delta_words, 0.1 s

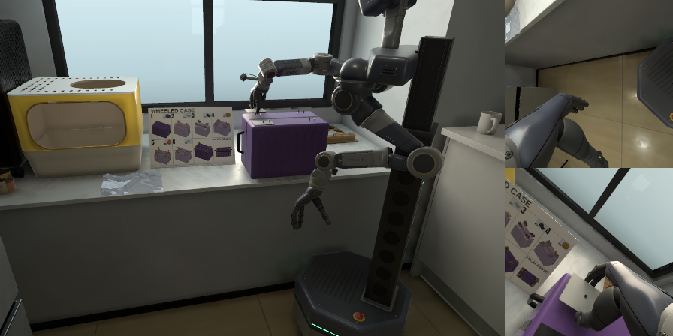R 28 427 1639, -1 100 1, -26 -1 97, 55, tips 15 10 124, 24 81 126, 7 80 126, -10 43 56, -22 41 51. L 238 687 1050, 24 86 -45, 79 -44 -43, 96, tips 15 12 123, 21 -106 124, 4 -106 125, -13 -107 122, -28 -104 102. Base. Camera 1392, 1 41 91, 100 -3 0

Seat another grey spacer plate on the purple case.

R down 2 tipaway 0 close 15t500515499i499493499m500492498r500500500l501500501 L right 0 B500500500
